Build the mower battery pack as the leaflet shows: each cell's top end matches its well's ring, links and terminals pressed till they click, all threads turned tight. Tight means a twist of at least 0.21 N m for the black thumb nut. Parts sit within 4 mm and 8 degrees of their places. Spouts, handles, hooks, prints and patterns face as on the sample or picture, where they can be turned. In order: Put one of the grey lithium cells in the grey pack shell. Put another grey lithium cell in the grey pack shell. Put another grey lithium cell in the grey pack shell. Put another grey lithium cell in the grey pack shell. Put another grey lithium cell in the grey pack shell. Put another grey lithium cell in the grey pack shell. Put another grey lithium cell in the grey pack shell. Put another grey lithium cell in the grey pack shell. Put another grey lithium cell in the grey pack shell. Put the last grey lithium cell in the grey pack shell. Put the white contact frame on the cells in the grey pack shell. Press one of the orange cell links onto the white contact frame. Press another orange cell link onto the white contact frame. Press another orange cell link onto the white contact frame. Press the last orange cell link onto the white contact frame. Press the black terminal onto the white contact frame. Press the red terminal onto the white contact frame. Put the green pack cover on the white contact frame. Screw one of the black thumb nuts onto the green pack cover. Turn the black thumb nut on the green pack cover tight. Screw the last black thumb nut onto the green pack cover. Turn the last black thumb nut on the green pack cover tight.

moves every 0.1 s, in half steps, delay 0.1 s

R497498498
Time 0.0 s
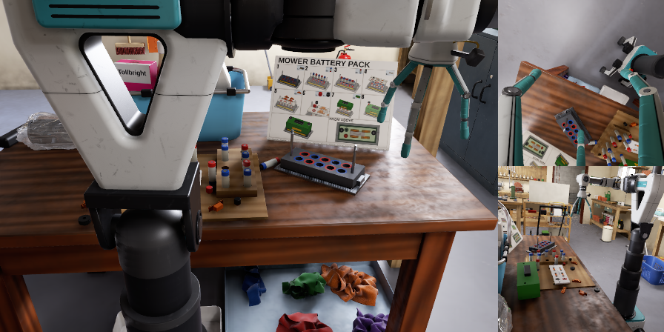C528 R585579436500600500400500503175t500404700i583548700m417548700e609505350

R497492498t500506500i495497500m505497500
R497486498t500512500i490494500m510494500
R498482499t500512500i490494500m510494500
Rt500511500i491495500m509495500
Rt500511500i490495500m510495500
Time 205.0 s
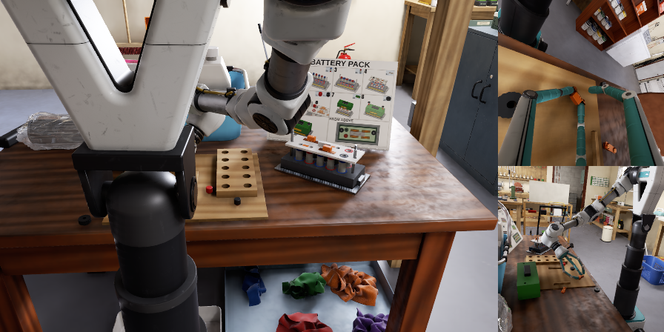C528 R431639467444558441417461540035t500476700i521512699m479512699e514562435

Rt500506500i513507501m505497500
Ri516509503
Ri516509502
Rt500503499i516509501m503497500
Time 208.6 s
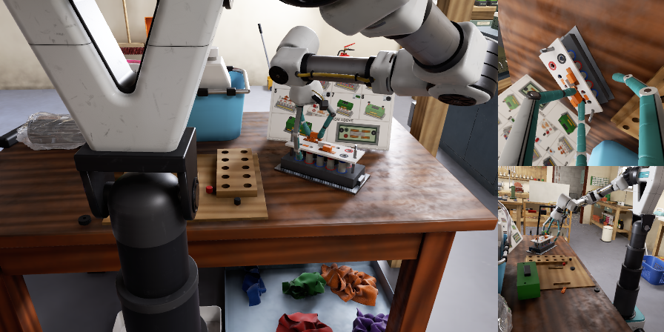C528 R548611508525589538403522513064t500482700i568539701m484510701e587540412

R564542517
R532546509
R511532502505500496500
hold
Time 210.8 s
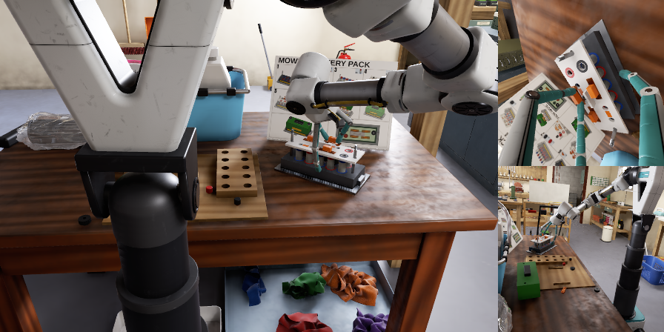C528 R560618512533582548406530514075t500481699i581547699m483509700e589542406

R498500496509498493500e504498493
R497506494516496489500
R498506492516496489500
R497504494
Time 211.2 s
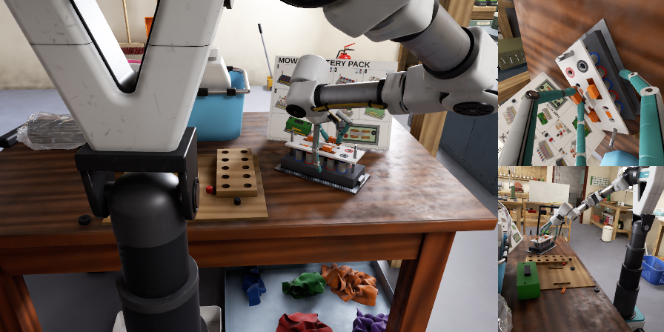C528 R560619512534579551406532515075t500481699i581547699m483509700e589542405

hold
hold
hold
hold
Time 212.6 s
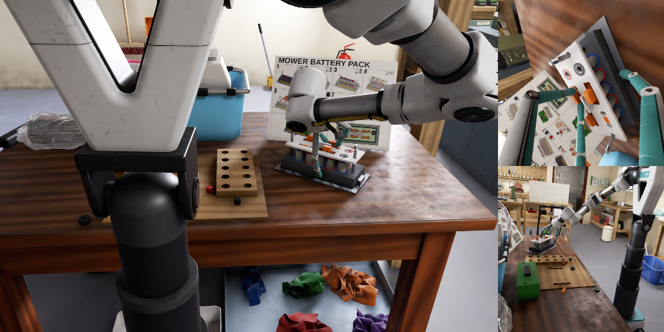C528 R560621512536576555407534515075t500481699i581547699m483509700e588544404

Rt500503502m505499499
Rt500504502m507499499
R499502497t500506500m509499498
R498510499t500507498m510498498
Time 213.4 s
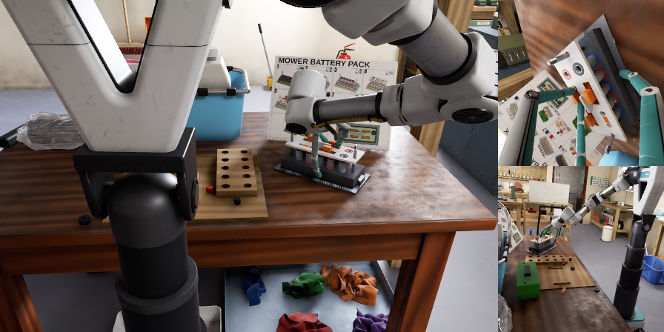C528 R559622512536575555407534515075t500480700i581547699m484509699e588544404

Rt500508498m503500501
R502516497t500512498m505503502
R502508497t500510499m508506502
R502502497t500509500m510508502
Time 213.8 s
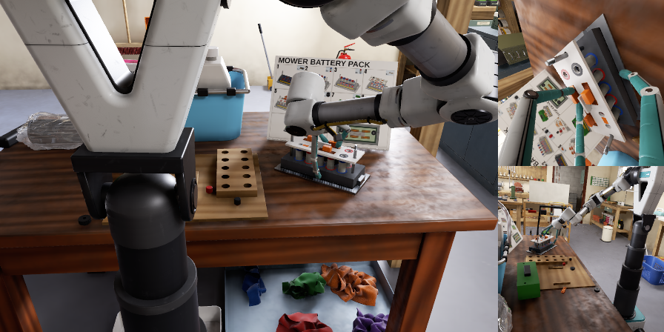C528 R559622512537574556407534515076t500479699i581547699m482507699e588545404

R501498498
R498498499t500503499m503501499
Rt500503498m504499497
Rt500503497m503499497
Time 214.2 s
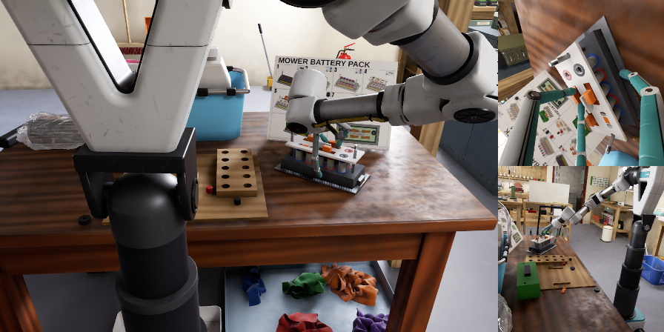C528 R560622512536575555407533515075t500481700i581547699m483510700e588544404

Rt500504497m506498497
Rt500505497m508498497
Rt500506499m510497498
hold
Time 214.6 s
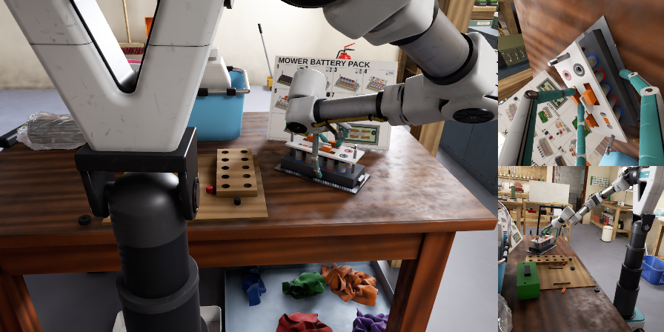C528 R560622512536576555407534515075t500481698i581547699m483510698e588544404

hold
Rt500492499m492505499
Rt500494498m493503498
Rt500495497m494503497
Rt500495500m494503500
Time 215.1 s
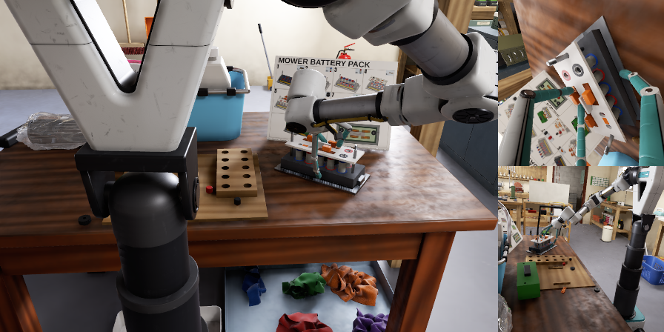C528 R559622512536576555407534515083t500476697i581547699m477513697e588544404

Rt500496502m497502502
Rt500497503m499501503
hold
hold
hold
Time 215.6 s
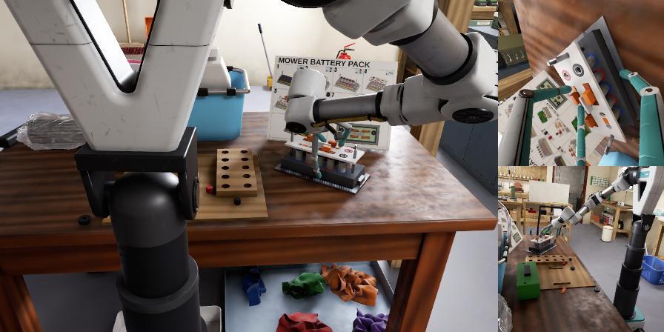C528 R559622512536576555407534515088t500472699i581547699m475515699e588544404

hold
R494486490
R488474481
R481462470
R474458461
R472462460
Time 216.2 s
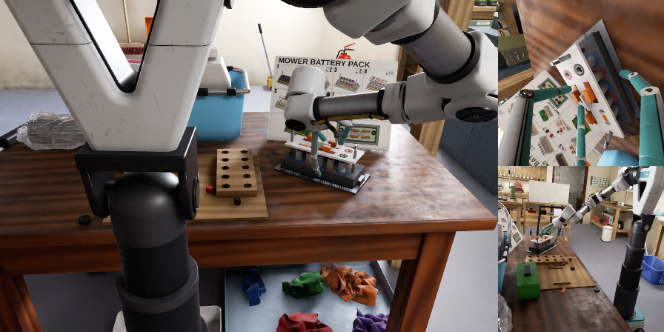C528 R558619510536576555407534515088t500472699i581547699m475515699e589543403

R475468464
R482480475
hold
R494494494
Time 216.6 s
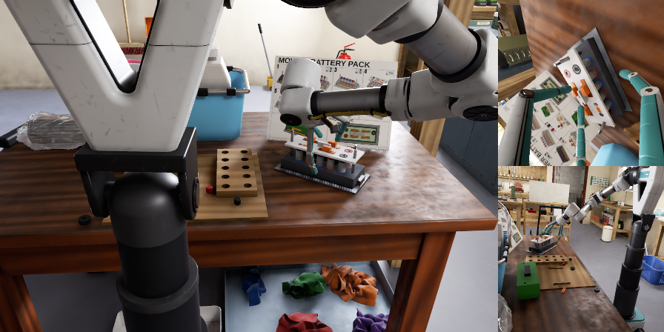C528 R555614504536576555407534515088t500472699i581547699m475515699e591542402

hold
hold
hold
R490488497t500497500i495497500m498501500
R475482495498498499500i490494500
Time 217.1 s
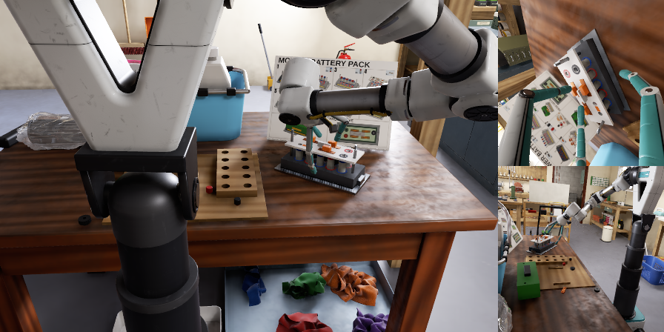C528 R554614504536576554407534515088t500471699i581547699m475515699e591542401

R450484491489488503500i490494500
R421492488476474505500i490494500
R394504486464462506500i490494500
R371512482458454508500i490494500e470496559
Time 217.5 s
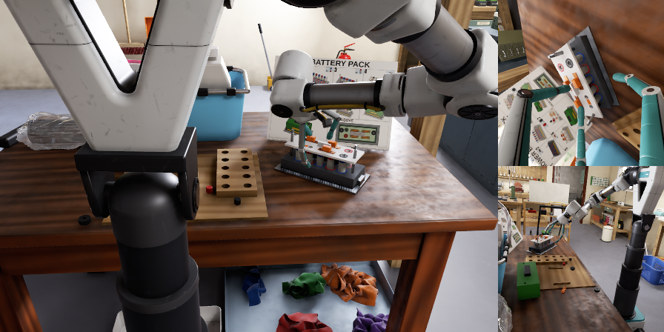C528 R546612502531580551406533505081t500469699i567539700m473516699e589542404

R356516480455452509500i490494500
R352516480455450509500i490494500
R351518482454450508500i489494500
R349518481454450508500i489494500
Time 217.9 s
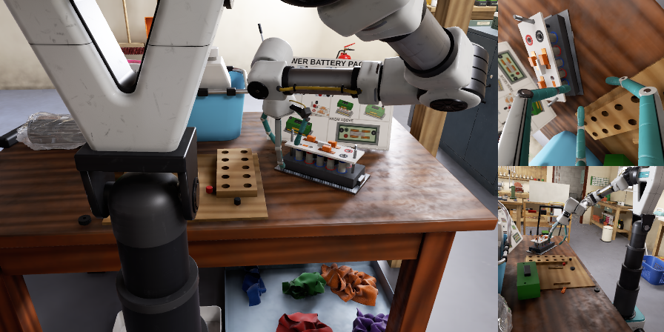C528 R523616499515592537408526473070t500469699i554531699m473516699e583543414

R348518482453450509500i489494500
R351518482455452509500i490494500
R365518485457454510500i490494500
R384520485463460508500i490494500
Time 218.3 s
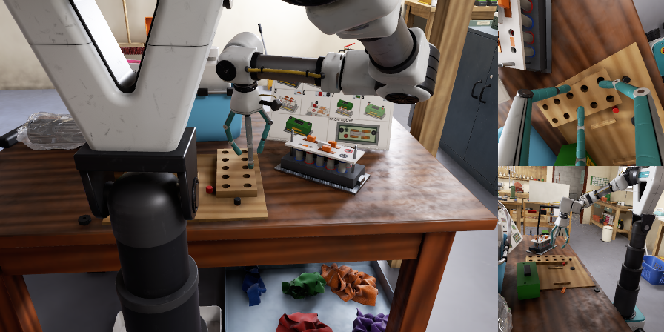C528 R498620495504599514418512443060t500469699i540523699m473516699e570545428

R416522490474472505500i490494500
R447524492t500503499i497498499m504498499
R474520494t500511497i489494497m514492496
Rt500499500i497498500m499500500
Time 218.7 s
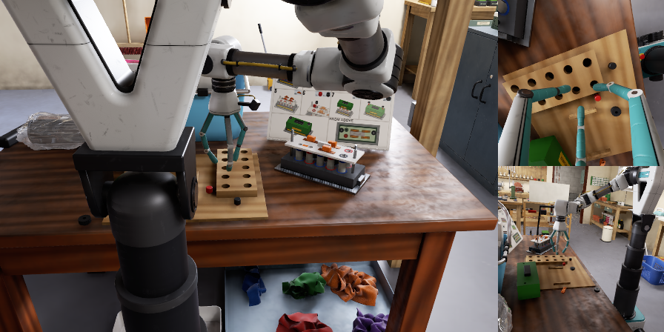C528 R484624493500600500428500431049t500471699i531517699m475514699e557546436

Ri498499501
hold
Rm497502501
hold
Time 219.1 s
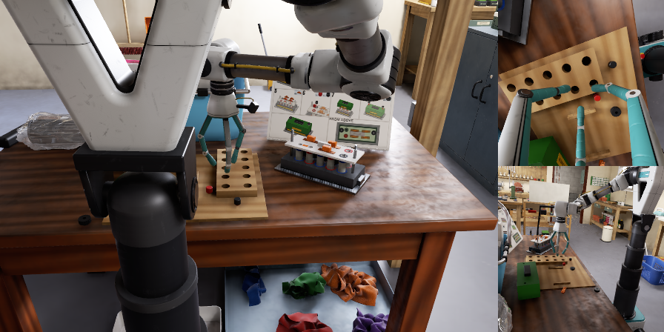C528 R484626493500600500428500431050t500469699i527516699m473515699e556546437

hold
B500504504
B502514516
B503529533
B504544549
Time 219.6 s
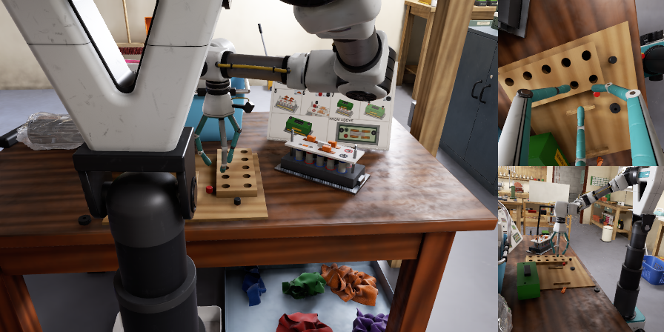C528 R478626493499600500430500429050t500468699i527516699m472516700e553547438

B504555561
B505560566
B505559566
B504552561
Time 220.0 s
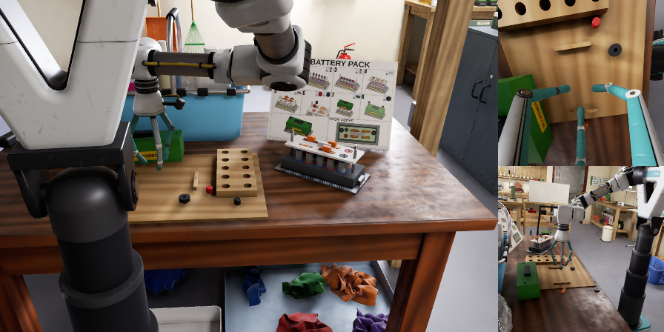C528 R429626495500600500444500417050t500468699i527516699m472516700e516547454

B503541550
B503527535
B502512517
hold
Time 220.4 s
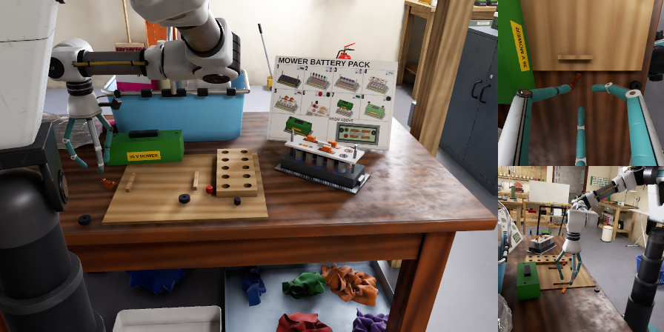C528 R395625491501600501455501411050t500468699i527516699m472516700e485546462

hold
hold
hold
hold
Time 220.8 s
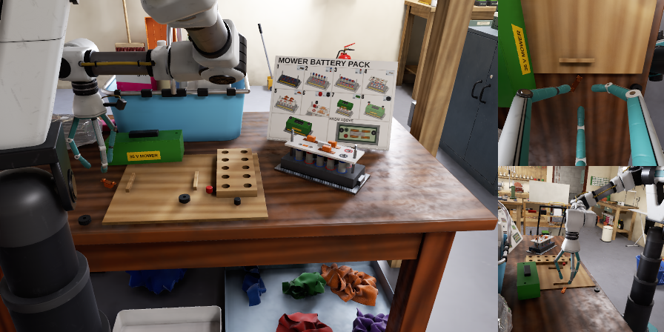C528 R399626492500600500455500411050t500468699i527516699m472516700e486546463

hold
hold
hold
hold
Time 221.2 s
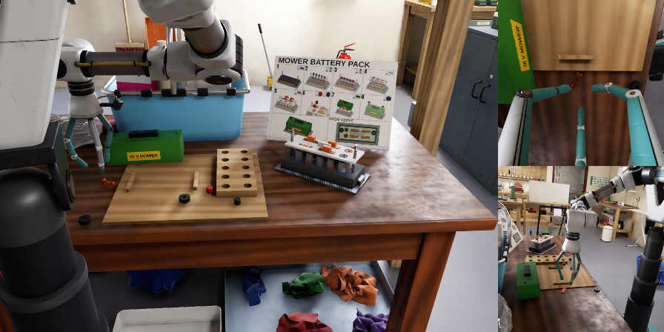C528 R396626491500600500455500411050t500468699i527516699m472516700e483547463

hold
R504496500 B500500500
R508500502500502500500
R510526503
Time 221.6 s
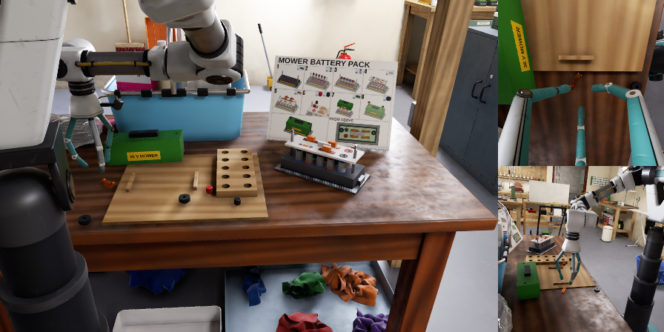C528 R397625492500600500455500411050t500468699i527516699m472516700e484546463

R511554502
R507566500
R504558500
R500536500
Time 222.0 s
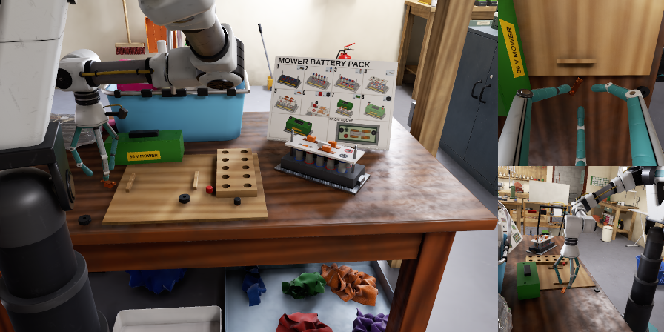C528 R399633492500600500454500411050t500468699i527516699m472516700e484549461

R499518497
hold
hold
hold
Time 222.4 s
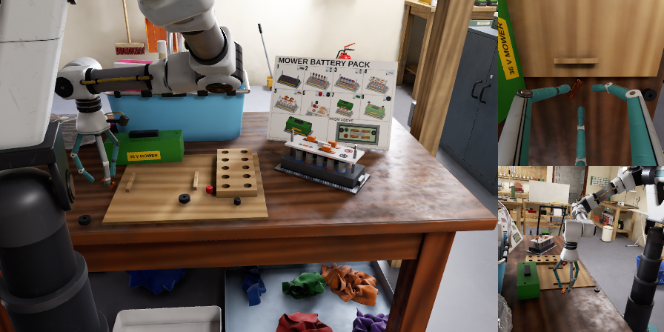C528 R399637492500600500454500411050t500468699i527516699m472516700e483550460

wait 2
R498504499500502500500
R498510499500504500500
R497518498
R497520498
R498520496
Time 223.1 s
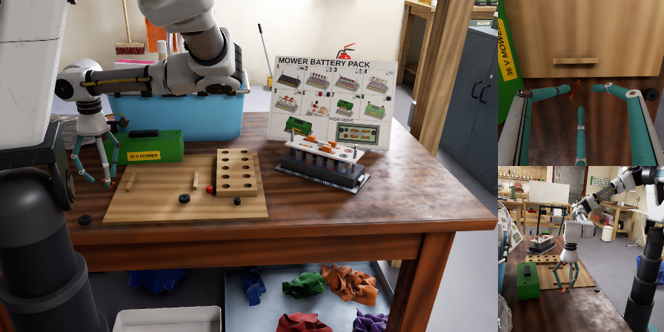C528 R399638493500600500453500412050t500468699i527516699m472516700e483551460

R496516495
R496510491
R494502487
R493496484
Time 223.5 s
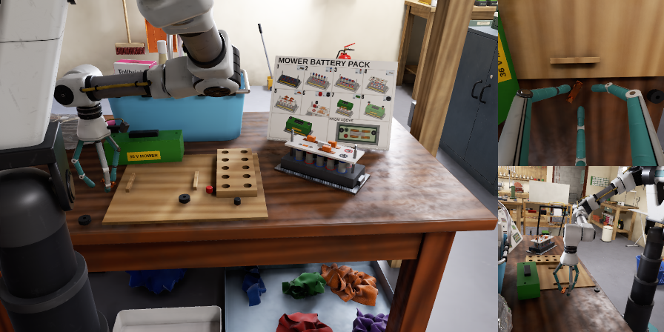C528 R398642492500600500453500412050t500468699i527516699m472516700e482552459

R491492483
R491492483
R490494485
R493496489
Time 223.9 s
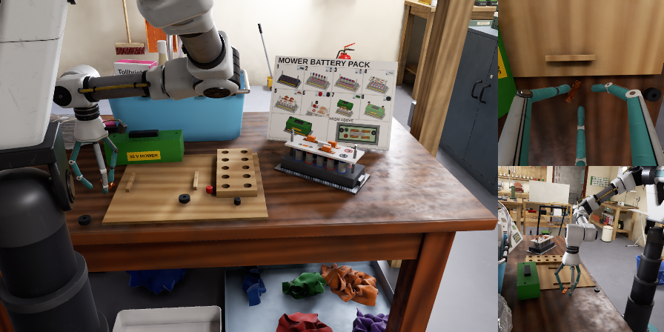C528 R397641490500600500453500412050t500468699i527516699m472516700e482553459

R495500492
R499506497
R500510500
R498510496
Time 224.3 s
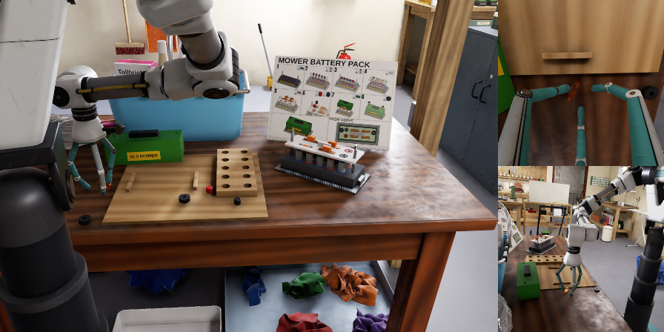C528 R396641489500600500453500412050t500468699i527516699m472516700e482553459

R495506492
R493502484
R490500478
R489500475
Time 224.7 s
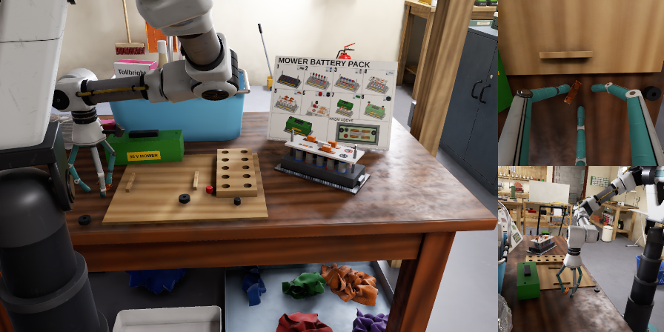C528 R396643488500600500453500412050t500468699i527516699m472516700e481554458

R486498476
R491498481
R492496486
R499494495
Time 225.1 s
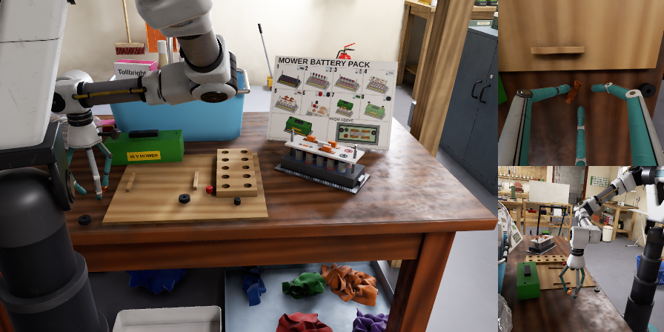C528 R394643485500600500453500412050t500468699i527516699m472516700e480555457

R501488503
R501478505
R501472505
R502472501
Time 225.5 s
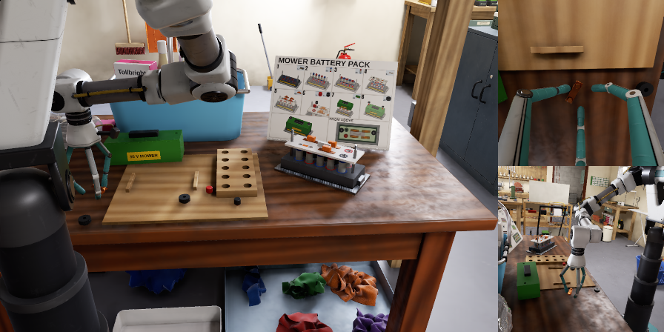C528 R394642485500600500453500412050t500468699i527516699m472516700e481554458

R502476501
R500484500
hold
hold
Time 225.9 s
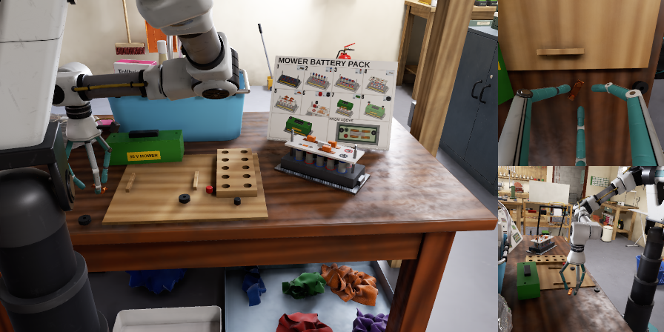C528 R395638485500600500453500412050t500468699i527516699m472516700e481553459

hold
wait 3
R498486499501498498500t500494500i505503500m495503500
R500476500500492496500t500491500i508505500m493505500
R497474501500478488500
